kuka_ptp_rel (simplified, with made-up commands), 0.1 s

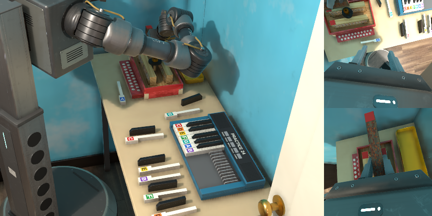R joints 57 34 -62 103 -61 -22 -100, 567 -97 147, 34 54 -77, 85 -53 -1, 28. L joints 128 -16 -97 144 -55 -19 12, 262 -72 294, 23 -40 -89, -86 -52 1, 60. Torso joints 757. Base. Camera -807 -1260 1223, 61 49 -62, 65 -76 4

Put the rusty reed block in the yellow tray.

R: PTP_REL {A1 1.00, A2 -0.04, A3 0.13, A4 -4.17, A5 0.07, A6 1.89, A7 -1.89}
R: GRIP(0.0)
